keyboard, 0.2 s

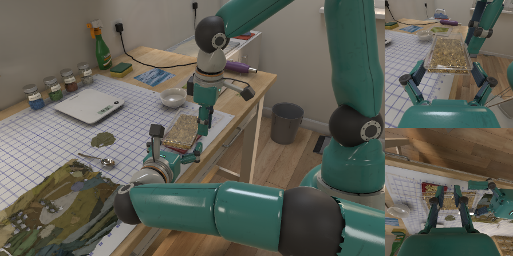R 16 405 549, -8 100 3, -31 0 -95, 22. L -49 433 521, 31 18 94, 95 0 -31, 96. Camera 527, -2 60 80, 100 4 0

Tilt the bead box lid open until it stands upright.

R> x13 L> x30
